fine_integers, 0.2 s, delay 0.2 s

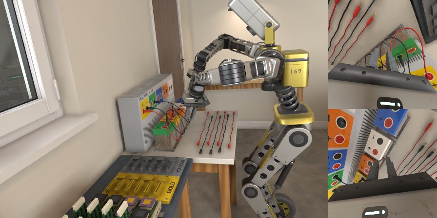R 476 -122 220, 41 -3 -91, -70 -65 -29, 22. L 429 211 157, 36 -16 -92, 80 56 22, 22. Base. Camera 144 1418 579, 31 -91 -29, -95 -29 -11
47597,-12156,21999,-26588,12415,-5829,2154,42932,21124,15665,13139,24020,509,2155,0,0,0

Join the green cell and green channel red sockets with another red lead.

44779,-17721,19067,-26369,16450,-5801,2154,41764,19646,14080,16521,24942,1982,2155,-12,-2,0
